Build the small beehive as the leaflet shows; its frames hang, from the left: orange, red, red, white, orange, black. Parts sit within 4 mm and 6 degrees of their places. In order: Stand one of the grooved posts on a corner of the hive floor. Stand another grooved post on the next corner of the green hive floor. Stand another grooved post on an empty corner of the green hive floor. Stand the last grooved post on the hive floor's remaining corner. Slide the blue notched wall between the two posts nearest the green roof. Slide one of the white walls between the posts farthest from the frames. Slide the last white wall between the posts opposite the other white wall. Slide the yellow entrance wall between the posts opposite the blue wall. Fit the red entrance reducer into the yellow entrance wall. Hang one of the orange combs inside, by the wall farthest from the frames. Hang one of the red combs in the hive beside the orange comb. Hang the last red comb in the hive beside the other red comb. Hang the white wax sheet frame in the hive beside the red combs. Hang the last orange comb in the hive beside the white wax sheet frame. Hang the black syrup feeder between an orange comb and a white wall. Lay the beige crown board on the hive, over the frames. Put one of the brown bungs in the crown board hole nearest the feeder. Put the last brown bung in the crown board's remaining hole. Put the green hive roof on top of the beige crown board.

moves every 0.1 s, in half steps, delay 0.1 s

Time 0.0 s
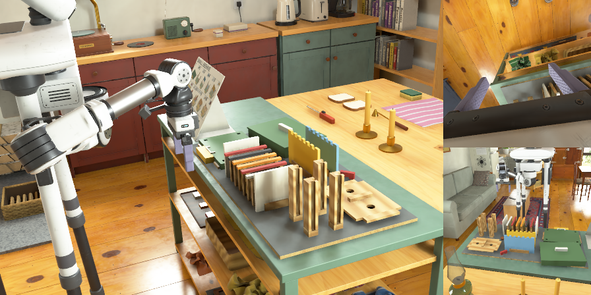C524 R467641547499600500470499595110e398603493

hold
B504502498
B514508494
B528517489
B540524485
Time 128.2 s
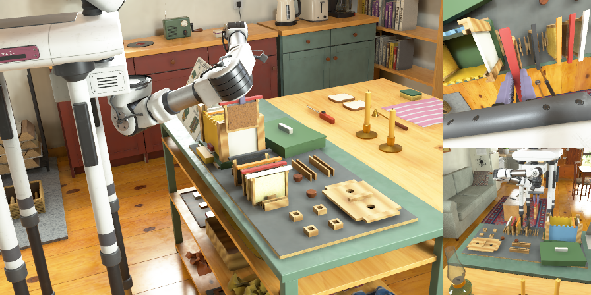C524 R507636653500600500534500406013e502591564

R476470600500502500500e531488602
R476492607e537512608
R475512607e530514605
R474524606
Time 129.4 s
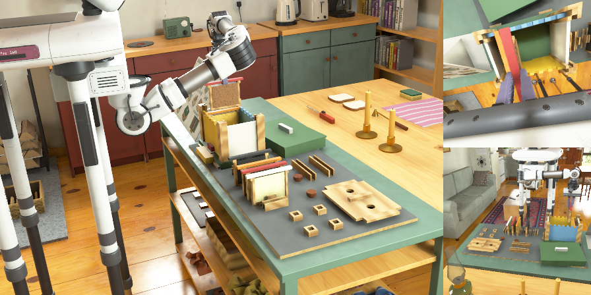C524 R493638712500600499534499406013e507589624

hold
hold
hold
R500514500
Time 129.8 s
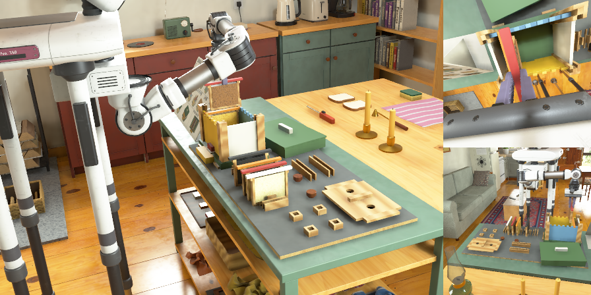C524 R493639714500600499534499406013e507589626

R500534500
R500558500
R500576500501502502500
R498588501e517546500
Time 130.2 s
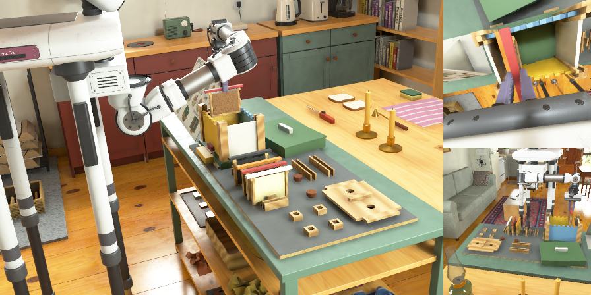C524 R493648714500600499534499406013e508592626

R500588500500500500500e516548502
R500574500
R500554500
R500536500
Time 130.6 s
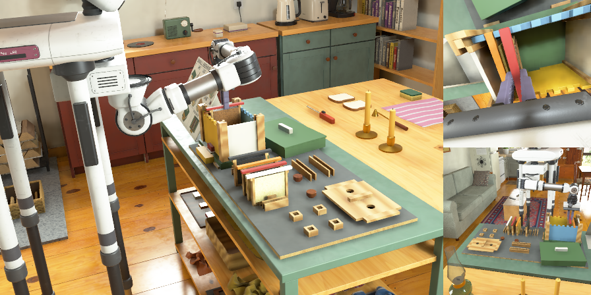C524 R493665714499600499533499406013e512601626

R502522499
R500516500
R500514500
R500510500
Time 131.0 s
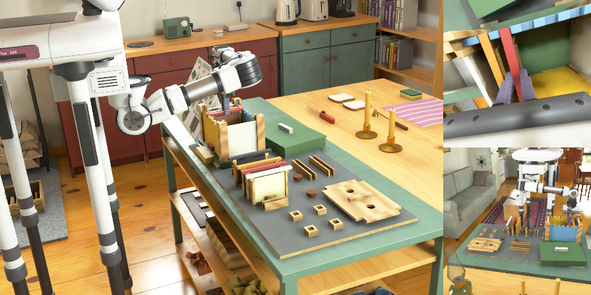C524 R493670714499600499533499406013e512603626

hold
hold
R500500500
hold
hold
hold
R500500500500500500510
R500500500500500500507
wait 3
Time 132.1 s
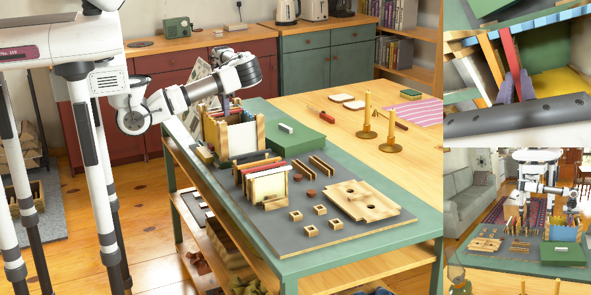C524 R493670714500600499533499406013e512604626

hold
hold
hold
R500484500
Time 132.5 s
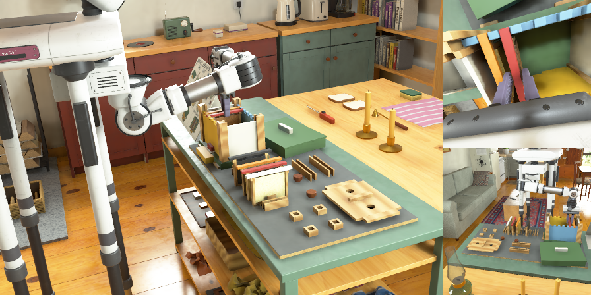C524 R493670714500600499533499406020e512604626

R501464497500500500508
R504442488
R509434468
R516446439
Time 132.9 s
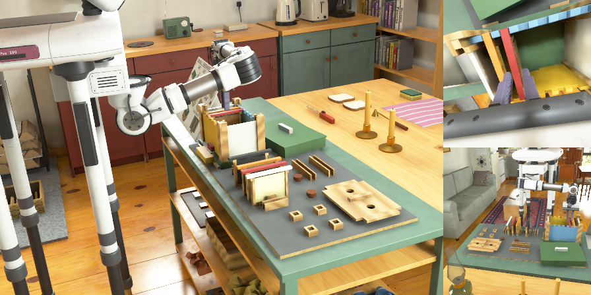C524 R493662712500600499533500406020e512600625

R525468412
R530488399
R529500395
R529510395
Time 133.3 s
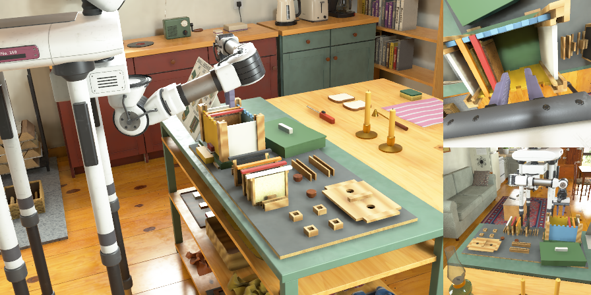C524 R498655694500600500533500406028e513596608

R529514395
R530518397e489518394
R530520397e484522396
R530522397e476520399
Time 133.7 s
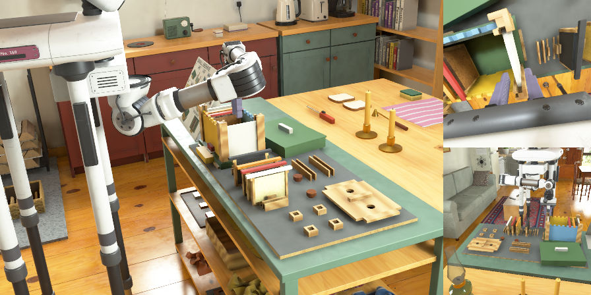C524 R504658672499600500533500406028e512597584

R528522398e470522400
R528524400e463520403
R528524400e457522405
R530524397
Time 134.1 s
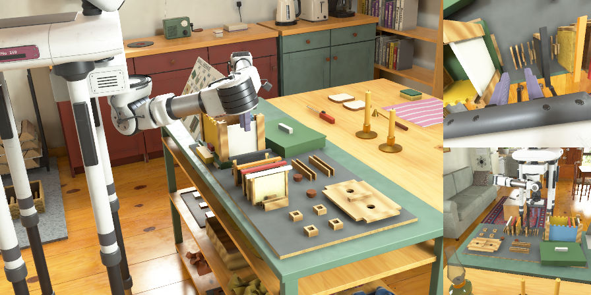C524 R510663651499600500533501406028e505602563

R530524397
R528524398
R528524400
R528522400
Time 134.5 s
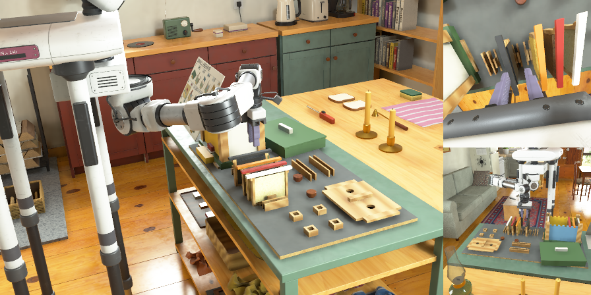C524 R516668629499600501533501406028e494607544

R528522404
R521518424
R514512449
R507504475
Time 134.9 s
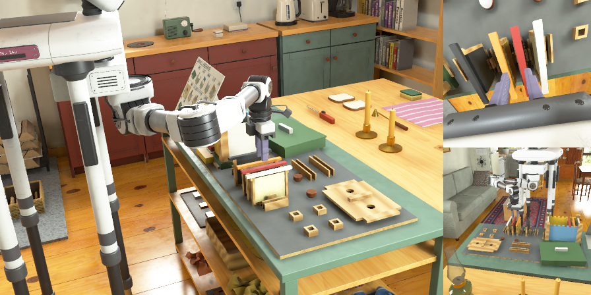C524 R521672612499600501533501406028e481611531

hold
hold
R500500500
R500504500
R500518500
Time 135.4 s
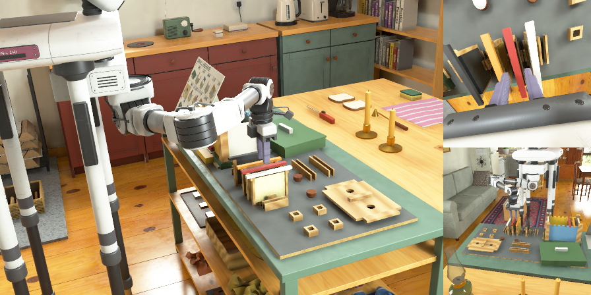C524 R521673610499600501533501406028e479611530

R500534500500498500500
R500538500
R500532500
R500520500
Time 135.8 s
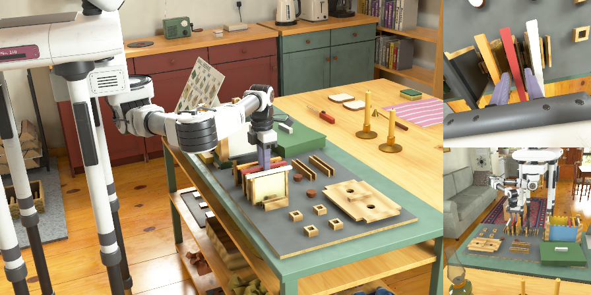C524 R521679610499600501534501406028e479614530

hold
hold
R500500500499500498478
hold
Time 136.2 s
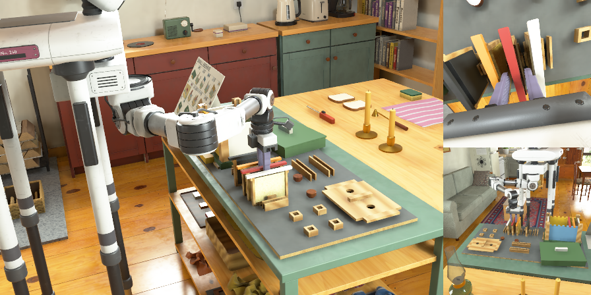C524 R521681610499600501534501406028e480615530

hold
hold
hold
hold
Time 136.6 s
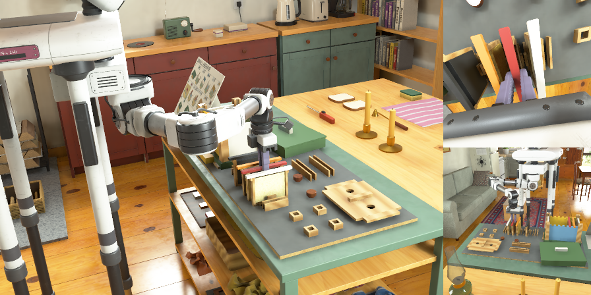C524 R521681610500600500534500406013e479615530

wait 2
R500484500
R500466500
R500442500e496480500
R501420502
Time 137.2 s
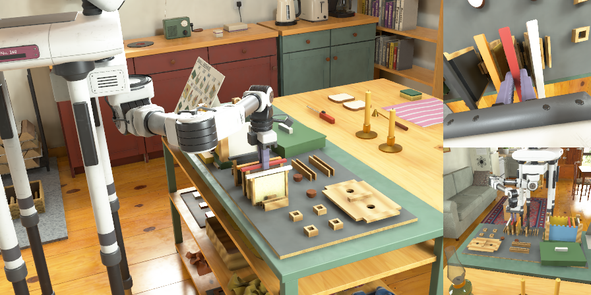C524 R522678610500600500534500406013e479613530

R500400504
R499392507
R495390515501500502500
R494392522
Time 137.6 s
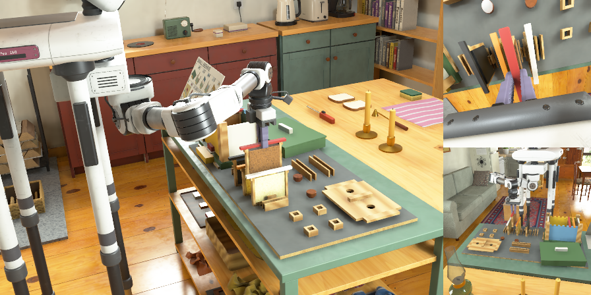C524 R522658610500600500534500406013e478605531

R491394532
R488400544
R484410561
R480422573
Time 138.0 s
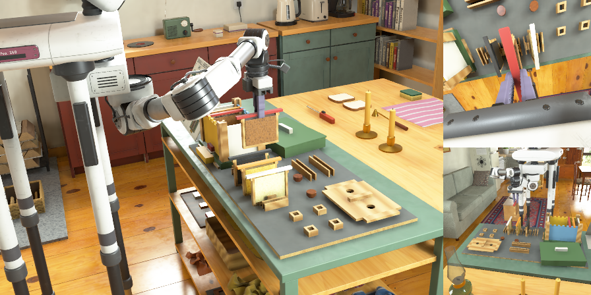C524 R520636616499600500534501406013e480593537

R477442587
R473460597e550476570
R471480605e561496577
R472496606502500499500e558500580
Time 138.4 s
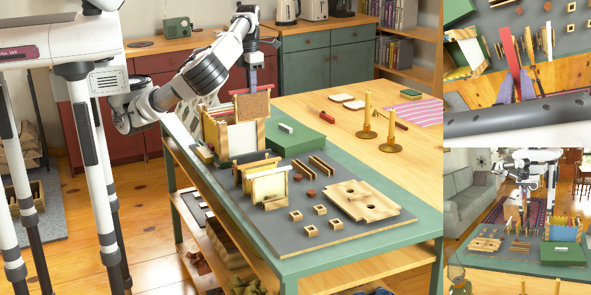C524 R515622634499600500534500406013e488583551

R471512605e561512585
R471520605e555512588
R471526605e546508591
R470528603e545522596
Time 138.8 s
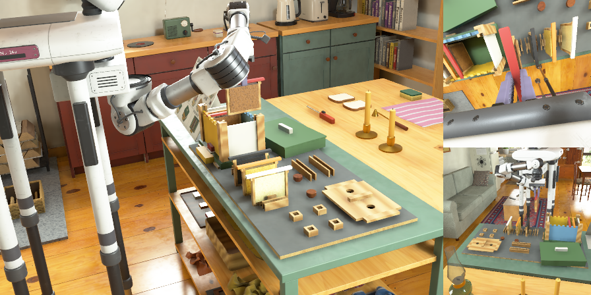C524 R509624656500600500534500406013e501584569

R470530603e540524598
R473530604500502500500e525510600
R471528605e515500600
R470528603
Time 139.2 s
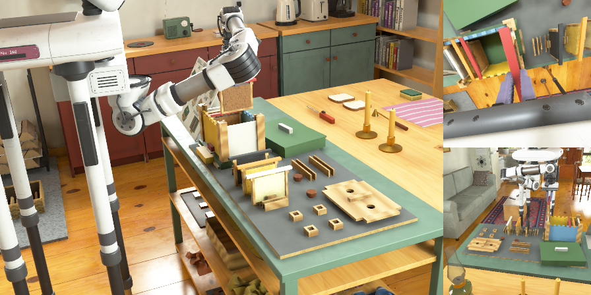C524 R504630678500600499533499406013e509587590

R472530602
R475528597
R481520575
R487514548
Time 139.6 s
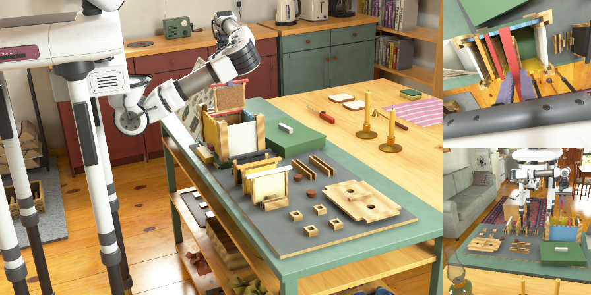C524 R497637700500600499533499406013e510588612

R495506524
R497502510
hold
R501500502
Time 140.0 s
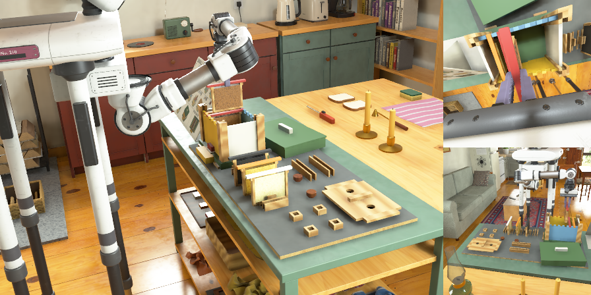C524 R496639707500600499533499406013e509589618

hold
hold
R499514498
R499532498
R500558500
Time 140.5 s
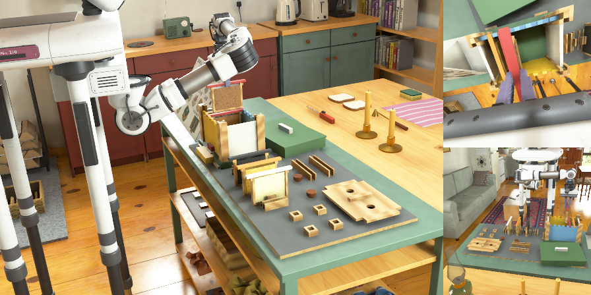C524 R496640707500600499533499406013e509589618

R498578501
R498588501501500502500
R500586500
R502572499
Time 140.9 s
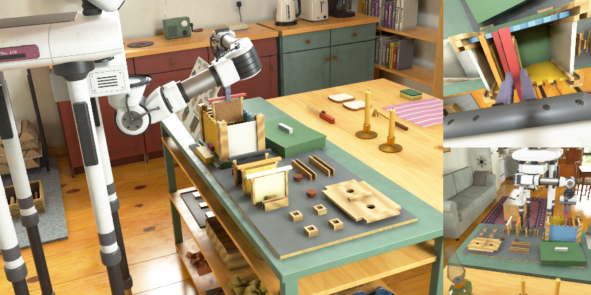C524 R495655707500600499533499406013e512595618

R500556500
R500536500
R500522500
R500516500
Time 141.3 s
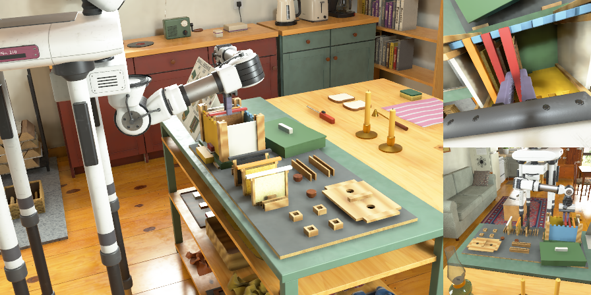C524 R495668707499600500533500406013e513601619

R500516500
hold
R500502500
hold
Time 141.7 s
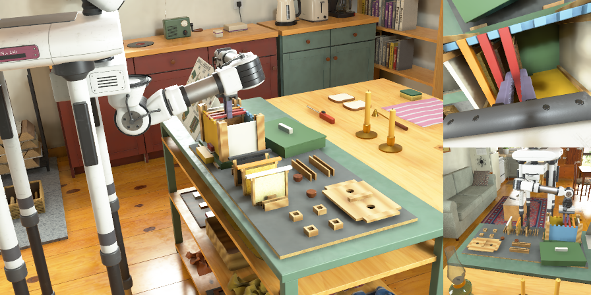C524 R495670707499600500533500406013e514602619

hold
R500502500500500500510
R500502500500500500507
hold
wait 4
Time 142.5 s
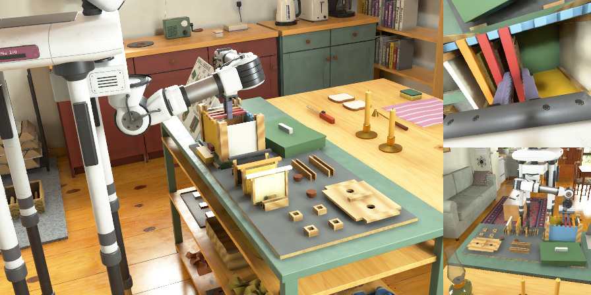C524 R495671707499600500533500406020e514603619

hold
R500480500e499498498
R501458497500500500508
R503436486
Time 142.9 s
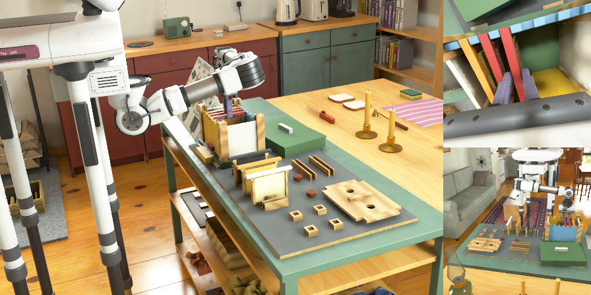C524 R495668707499600500533500406020e514602619

R508424471
R518436439
R525458412
R530482397
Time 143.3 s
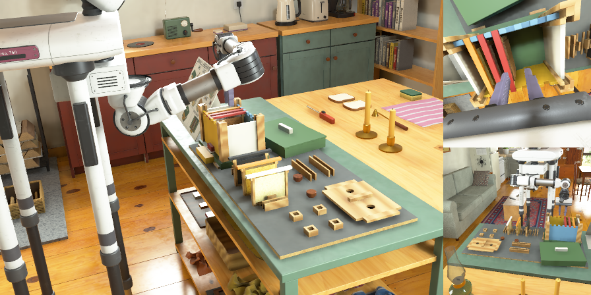C524 R498654698500600500533500406028e513596611

R531498395
R531510395
R530516393e487518393
R531518395e481522395
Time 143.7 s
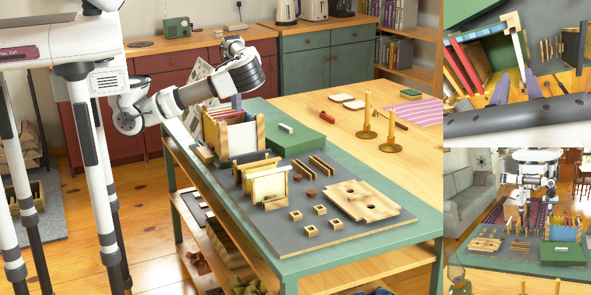C524 R504654675499600500533501406028e511595588

R529522395e475524396
R530526397
R530526397
R531526397
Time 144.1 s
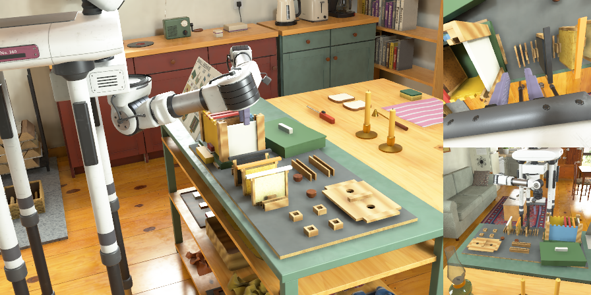C524 R510659653499600501533501406028e506600566

R531528395
R529528395
R530528397
R530526397
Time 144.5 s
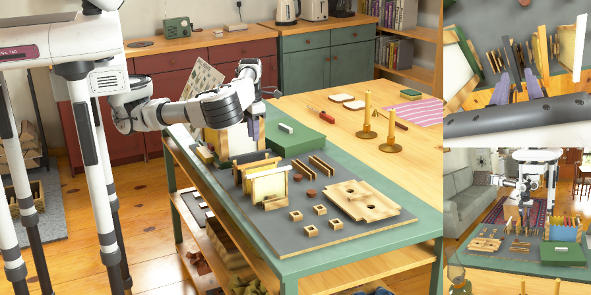C524 R516664632499600501533501406028e495606546

R530526397499498498500e437532435
R530528397
R527526403
R522520422
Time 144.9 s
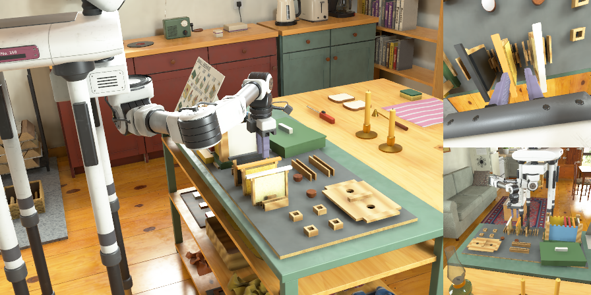C524 R522670610500600501534501406028e481612531

R514514449
R507508474
hold
hold
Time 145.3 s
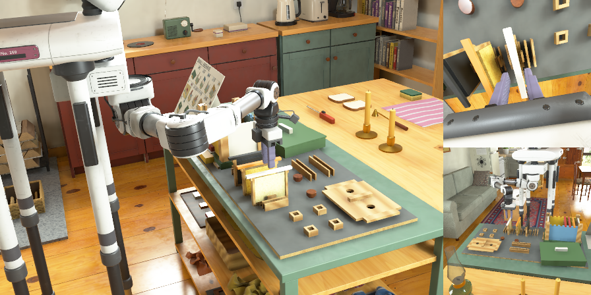C524 R525673601500600501534501406028e474614526

hold
R501518502
R501534502
R501540502
R500532500
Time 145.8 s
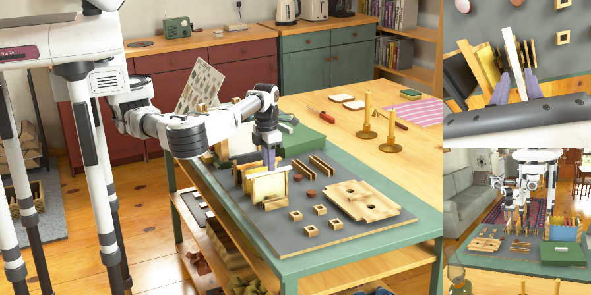C524 R525676601500600501534501406028e474616526

R500518500
R500506500
hold
R500500500500500500478
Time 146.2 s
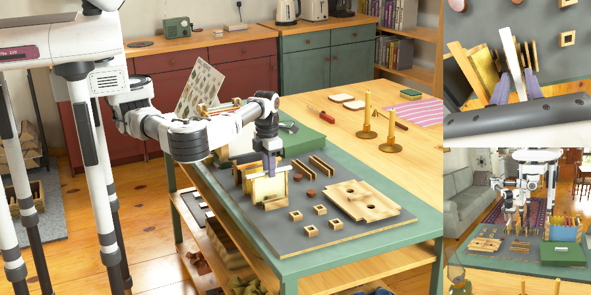C524 R525681601500600501534501406028e474618526

hold
hold
hold
hold
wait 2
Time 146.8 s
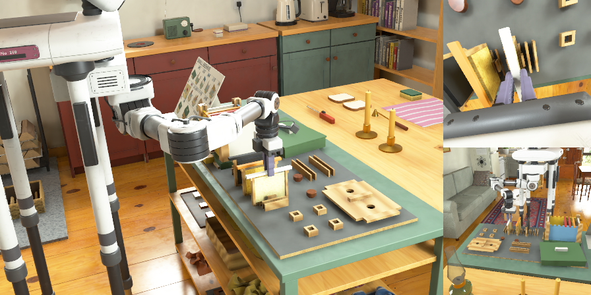C524 R525681601500600501534501406013e474618526

hold
R500486500
R500468500
R500442500
R499422503
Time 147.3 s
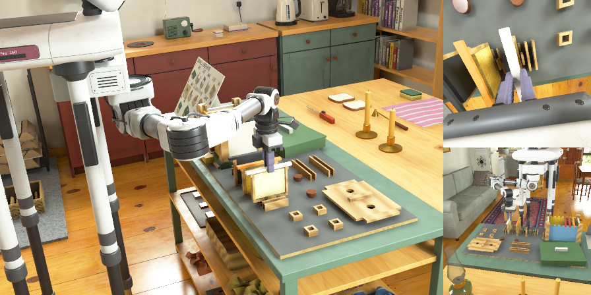C524 R525676601500600501534501406013e474616526

R497406514
R492400529
R486406551
R482418568
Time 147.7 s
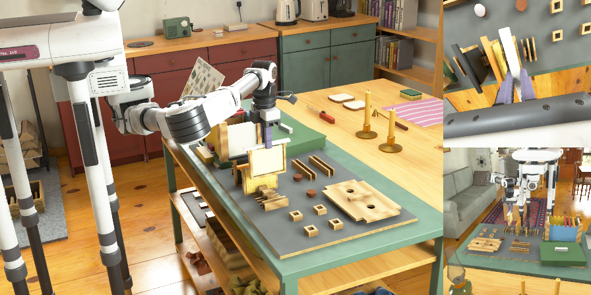C524 R524656605500600501534501406013e475606528

R477434583
R475446592e550462555
R473458597
R473466599
